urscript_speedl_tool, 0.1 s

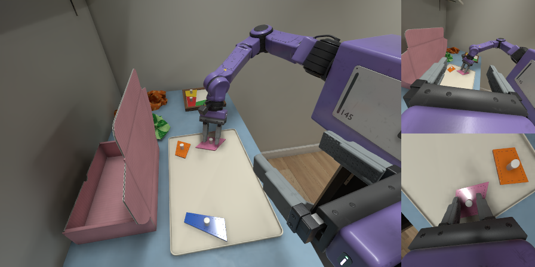R 14 487 536, -12 93 -36, -94 0 33, 38. L 116 182 163, -31 7 95, 95 -5 32, 94. Base. Camera 516, -4 65 76, 100 6 0

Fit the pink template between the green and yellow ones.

speedl(in_tool([0.000, 0.000, 0.000, 0.00, 0.00, 0.00]), a=5) # right
rq_move(254) # right
speedl(in_tool([0.000, 0.000, 0.000, 0.00, 0.00, 0.00]), a=5) # left
rq_move(0) # left
set_base([0.000, 0.000, 0.00])
